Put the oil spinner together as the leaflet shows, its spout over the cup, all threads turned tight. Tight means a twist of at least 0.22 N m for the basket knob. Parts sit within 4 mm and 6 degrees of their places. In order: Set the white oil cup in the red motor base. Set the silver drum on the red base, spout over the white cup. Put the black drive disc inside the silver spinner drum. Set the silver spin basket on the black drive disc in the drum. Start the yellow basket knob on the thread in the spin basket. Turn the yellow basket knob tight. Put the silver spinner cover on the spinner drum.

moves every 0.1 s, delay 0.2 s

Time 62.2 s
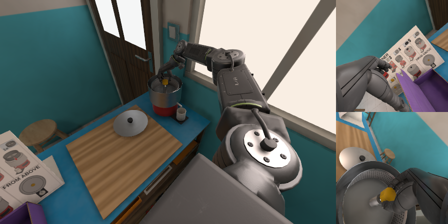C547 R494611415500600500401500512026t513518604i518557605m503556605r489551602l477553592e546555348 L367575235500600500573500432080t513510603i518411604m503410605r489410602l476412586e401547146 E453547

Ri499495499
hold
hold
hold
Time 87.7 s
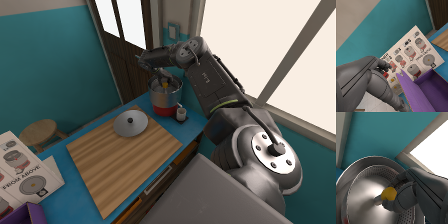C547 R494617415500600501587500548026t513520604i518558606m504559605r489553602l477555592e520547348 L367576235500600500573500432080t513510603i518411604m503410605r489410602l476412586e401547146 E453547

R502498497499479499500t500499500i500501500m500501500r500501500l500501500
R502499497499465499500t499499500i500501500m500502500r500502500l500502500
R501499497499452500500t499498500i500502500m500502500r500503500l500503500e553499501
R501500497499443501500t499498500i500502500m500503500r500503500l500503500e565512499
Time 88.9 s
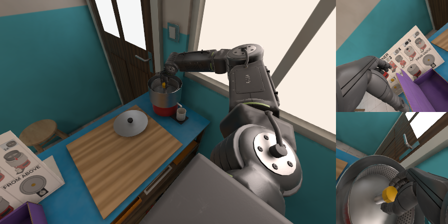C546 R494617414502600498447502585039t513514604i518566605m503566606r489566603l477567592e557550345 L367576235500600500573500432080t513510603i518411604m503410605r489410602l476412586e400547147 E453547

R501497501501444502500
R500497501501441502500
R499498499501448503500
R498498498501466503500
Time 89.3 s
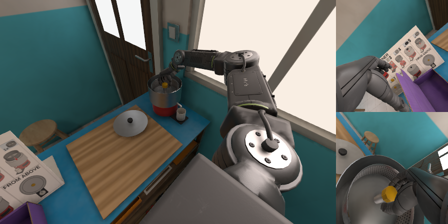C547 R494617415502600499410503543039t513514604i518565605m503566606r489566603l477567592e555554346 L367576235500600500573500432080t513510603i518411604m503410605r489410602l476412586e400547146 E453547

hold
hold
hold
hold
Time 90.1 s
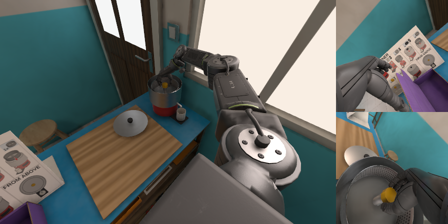C547 R494617415500600500400500507035t513515604i518563605m503563605r489563603l477566592e544559348 L367576235500600500573500432080t513510603i518411604m503410605r489410602l476412586e401547146 E453547

R501499498500507500500t500499500i500495500m500496500r500494500l500496500
R501499499500510500500i500495500m500498500r500494500l500496500
R501499499500523499500t500499500i499500500m500499500l500495500e521489496
R502499500500537499500t500507499i499498499l500495500
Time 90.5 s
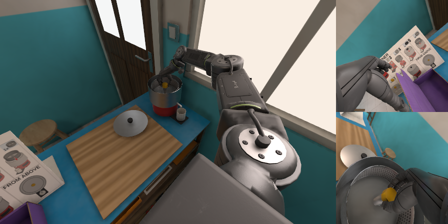C547 R494617414500600500401500515030t513516604i518558605m503559605r489556603l477561592e547558348 L367576235500600500573500432080t513510603i518411604m503410605r489410602l476412586e401547146 E453547

R502500499501548500500t501513498i499495499m500497499
R501499498501552501500t501516497i500492498m500496499
R500499498501553501500t501512497
R500499499501555501500i499490497m500494498e502495499 Le499499501
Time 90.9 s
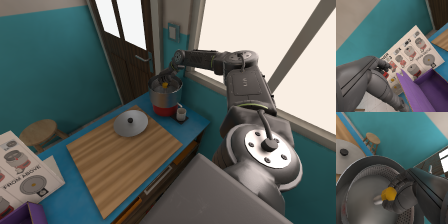C546 R494617415502600499421502561026t513521604i518560606m503560605r489554603l477556592e557553345 L367576235500600500573500432080t513510603i518411604m503410605r489410602l476412586e401547147 E453547

R500499500501558501500t501509498
R501499500502563500500i499490498
R501499500502568500500
R502499500502571499500e450497512
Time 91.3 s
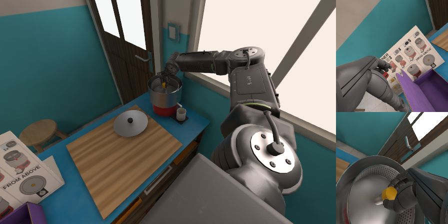C547 R493617414500600498476502597026t512522604i518559605m503560605r489554603l477556592e556551345 L367576235500600500573500432080t513510603i518411604m503410605r489410602l476412586e401547146 E453547

R502499500501573499500
R503500499500573498500e426495507
R503501497500570498500e413489502
R502498498501550498500e431489497
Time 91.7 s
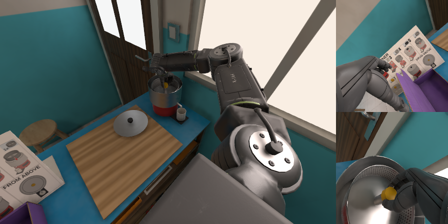C547 R494617415499600499557501582026t514521604i518559605m503559605r489554603l477556592e538550349 L367576235500600500573500432080t513510603i518411604m503410605r489410602l476412586e401547146 E453547

R501497498501527499500
R501497498501510500500t497511497m500496499
hold
hold
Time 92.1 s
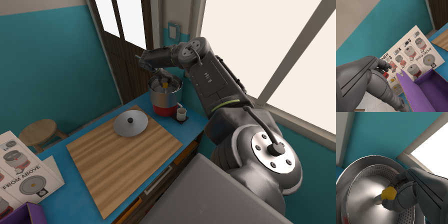C547 R494617415500600500587500549026t514520604i518559605m503559605r489554603l477556592e521547348 L367576235500600500573500432080t513510603i518411604m503410605r489410602l476412586e401547146 E453547

hold
R501498498500500500500
hold
hold
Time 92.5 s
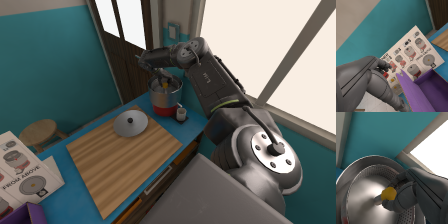C547 R494617415500600501587500548026t513520604i518558605m503559605r489554603l477556592e521547348 L367576235500600500573500432080t513510603i518411604m503410605r489410602l476412586e401547146 E453547

hold
R501498497500496500500t499508498i499495498m501498499
R501498497499491499500t500502500i500499500m500499500
R502498497499479499500t500499500i500501500m500501500r500501500l500501500
R502498497499466500500t499498500i500501500m500501500r500502500l500502500
R501499497499452500500t499498500i500501500m500502500r500503500l500503500e551495500
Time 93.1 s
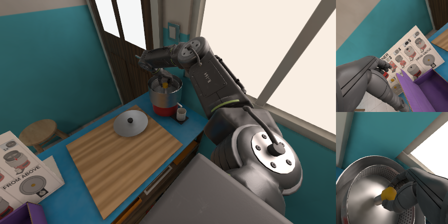C547 R494617415500600500585500553027t514520604i518560605m503559605r489554603l477556592e523546348 L367576235500600500573500432080t513510603i518411604m503410605r489410602l476412586e401547146 E453547

R500500497499443500500t499498500i500502500m500503500r500503500l500503500e562509498
R500499498500438501500t499496500i500505500m500505500r500508500l500508500e565518495
R500498500501437501500i499505500r500510500l500509500
R501497499501436501500i499503499
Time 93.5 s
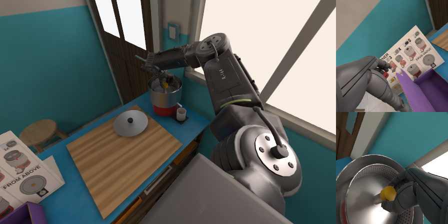C546 R494617415501600499552501586032t514517604i518562606m503561605r489556603l477559592e537545349 L367576235500600500573500432080t513510603i518411604m503410605r489410602l476412586e401547146 E453547

R500497498501437501500i499501500
R501498498501439501500i500499500
R501498499501442501500
R502498501501444501500
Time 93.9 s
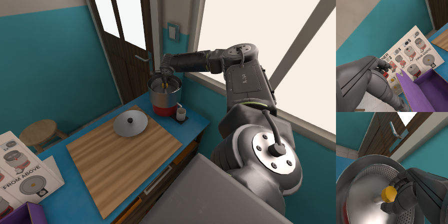C547 R493617414501600499471502596040t513514604i517567605m503565605r489566603l477567592e556551345 L367576235500600500573500432080t513510603i518411604m503410605r489410602l476412586e401547146 E453547

R502498501501445502500r500499500
R501497501501443502500
R500497500500441502500
R499498499501448502500
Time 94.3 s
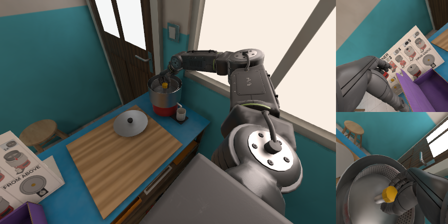C547 R494617414502600499423502564039t513514604i518566605m503565605r489566603l477568592e557553345 L367576235500600500573500432080t513510603i518411604m503410605r489410602l476412586e400547147 E453547

R498498498501466503500
R499499498
hold
R502499498500499500500
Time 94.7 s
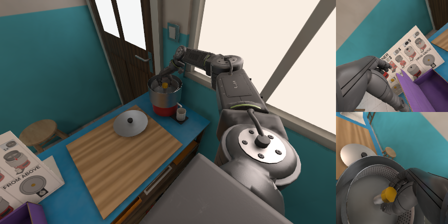C547 R494617414500600500400500507039t513514604i518566605m503565605r489566603l477568592e544559348 L367576235500600500573500432080t513510603i518411604m503410605r489410602l476412586e401547146 E453547

hold
R500499499
hold
hold
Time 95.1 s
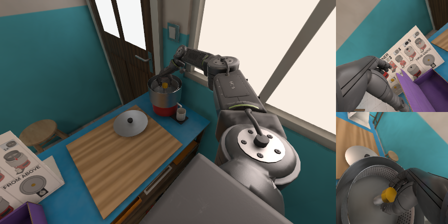C547 R494617414500600500400500505039t513514604i518566605m503565605r489566603l477568592e543559348 L367576235500600500573500432080t513510603i518411604m503410605r489410602l476412586e400547146 E453547

R501499499500502500500t500502500i500497500m500498500r500497500l500499500
R501499498500504500500t500505500i500495500m500495500r500494500l500496500
R501499498500505500500i500495500
R501499499500506500500t500504500i500494500m500495500r500494500l500496500
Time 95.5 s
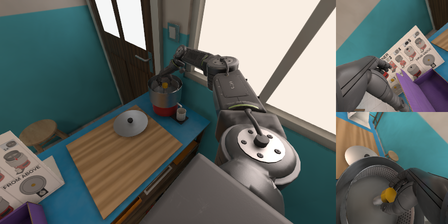C547 R494617415500600500400500506037t513514604i518564606m503564605r489564603l477567592e544559348 L367576235500600500573500432080t513510603i518411604m503410605r489410602l476412586e401547146 E453547

R501499499500507500500t500504500i500494500m500495500r500494500l500496500e506494500
R500499499501510500500t500504500i500494500m501500500r500494500l500496500
R501500499500523500500t500502500i500498500m500499500l500494500
R502500499500538499500t500508498i500497499m500499499l500494500
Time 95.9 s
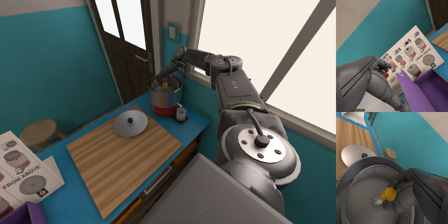C547 R494617415500600500401500513028t513518605i518558606m503559606r489556603l477562592e547557348 L367576235500600500573500432080t513510603i518411604m503410605r489410602l476412586e401547146 E453547

R502500499500548500500t501513497i499494498m500496499
R501500499501551501500t501514496i499491497
R500500499501553501500t501511497m500494498
R500500499501555501500i499490497e503495500
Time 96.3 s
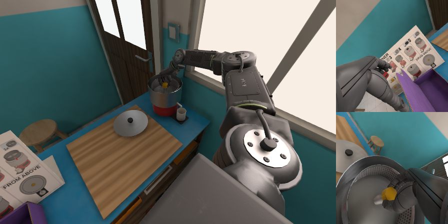C546 R494617415502600499416502554026t513521604i518559606m503560605r489554603l477556592e557553345 L367575235500600500573500432080t513510603i518411604m503410605r489410602l476412586e401547147 E453547

R501499500501558500500
R502499500501564500500
R502499501502568499500
R502499500502571499500e451498512
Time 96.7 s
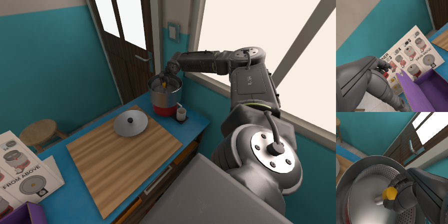C547 R494617414500600498467502594025t513522604i518559605m503561605r489554603l477555592e556551345 L367575235500600500573500432080t513510603i518411604m503410605r489410602l476412586e401547146 E453547

R503499500501572499500e439496511
R503500499500573498500e427496507
R504501497500571498500e415491502
R502499497501551498500e430491498
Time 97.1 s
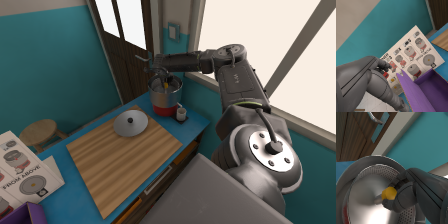C547 R494617415498600499547501588025t514521604i518559605m503560605r489554603l477555592e538550349 L367576235500600500573500432080t513510603i518411604m503410605r489410602l476412586e401547146 E453547

R502497498501528498500
Rt496511497m501496499
hold
hold
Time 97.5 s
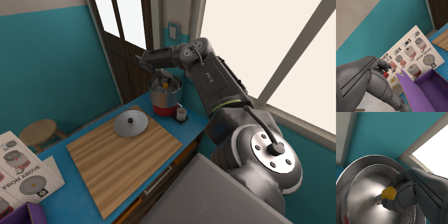C547 R494617415500600500587500550025t515521604i518558605m503559605r489554603l477555592e522547348 L368576235500600500573500432080t513510603i518411604m503410605r489410602l476412586e402547146 E453547

hold
R501499498500500500500
hold
hold
hold
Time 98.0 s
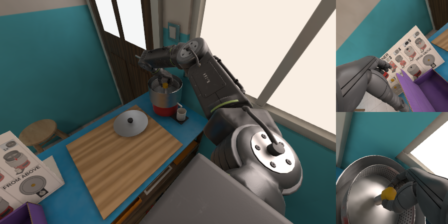C547 R494617415500600500587500549025t514520604i518558605m504559605r489554603l477555592e521548348 L367576235500600500573500432080t513510603i518411604m503410605r489410602l476412586e401547146 E453547

R501499498500500500500
hold
hold
hold
R501499498500500500500
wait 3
R502498497499497499500t498510498i499493499m500497499
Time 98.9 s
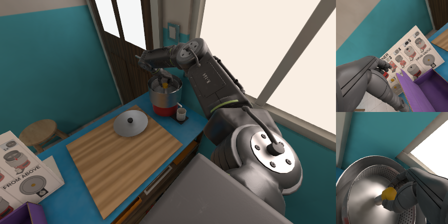C547 R494617415499600501587500549025t514521604i518558605m504559605r489554603l477555592e520548348 L367576235500600500573500432080t513510603i518411604m503410605r489410602l476412586e401547146 E453547

R502498496499492499500t499504500i500497500m500499500
R502498497499479499500t500499500i500500499m500501500
R502498496500466500500i500501500r500501500l500501500
R502499496500453500500t499498500i500501500m500502500r500503500l500503500e550495501
R501500496499444500500t499498500i500502500m500503500r500504500l500504500e562510498
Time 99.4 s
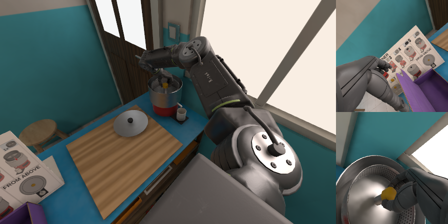C547 R494617415500600500580500561028t515519604i518559605m504560605r489554603l477555592e527545349 L367576235500600500573500432080t513510603i518411604m503410605r489410602l476412586e401547146 E453547

R500499498500439500500t499497500i500503500m500504500r500505500l500505500e565518494
R500498500500437501500i500502500
R500497500501436501500
R501498498501437501500m500501500r500502500l500502500
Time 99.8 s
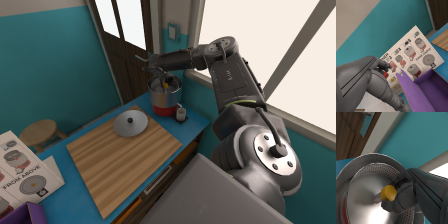C547 R494617415500600499526501596035t514516604i518564605m504563605r489558603l477560592e547549348 L367575235500600500573500432080t513510603i518411604m503410605r489410602l476412586e400547146 E453547

R501498498501439501500t499499500i500501500r500506500l500507500
R502498499501442501500t499498500m500501500r500507500
R502498500501444501500
R502498501501445501500
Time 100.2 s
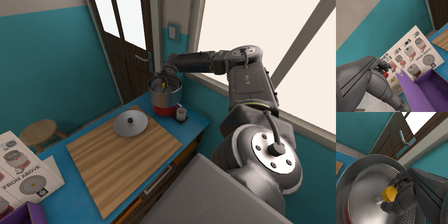C546 R494617414501600499454502589037t514515604i518565606m504565605r489563603l477565592e558551345 L367576235500600500573500432080t513510603i518411604m503410605r489410602l476412586e401547147 E453547

R501498501500444501500i499500500
R500498501500441502500
R499498499500448503500
R498498497501466503500r500499500
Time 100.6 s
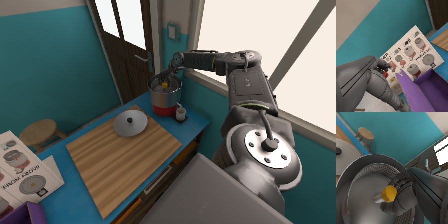C547 R494617415503600499409503542039t513514604i518565606m504565605r489566603l477568592e551556347 L367576235500600500573500432080t513510603i518411604m503410605r489410602l476412586e400547147 E453547

hold
hold
R502499499500499500500
R501499499
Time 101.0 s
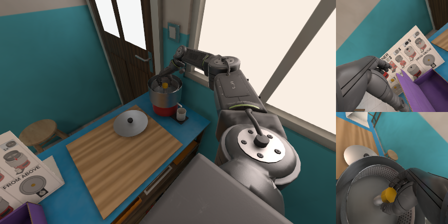C547 R494617414500600500400500505039t513513604i517565606m504565605r489566603l477568592e544559348 L367576235500600500573500432080t513510603i518411604m503410605r489410602l476412586e401547146 E453547

hold
Rt500502500i500497500m500498500r500497500l499499500
R500499499500502500500t500505500i500495500m500495500r500494500l499496500
R500499500500504500500i500495500
